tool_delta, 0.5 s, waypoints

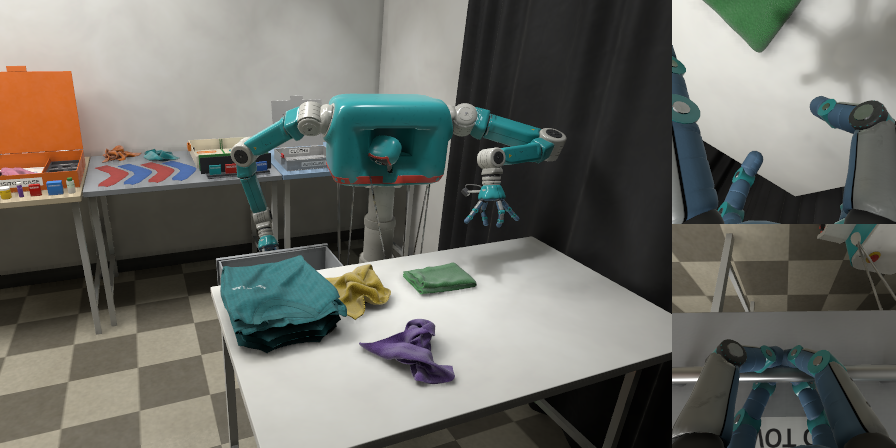R -231 939 1779, 24 77 -60, 85 -46 -25, 2, tips 0 -8 119, 2 0 120, 0 7 121, -7 0 121. L 538 618 1520, 6 94 -33, -26 34 91, 60, tips 0 37 123, 95 0 110, 0 -37 123, -95 0 110. Base. Camera 1615, 1 39 92, 100 -3 0

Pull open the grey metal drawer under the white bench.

R514487482500500500508t500491504i501500503m500499503r501500503 L500500500500500500501t500500500i502500498m500500500r498500499 B500500500
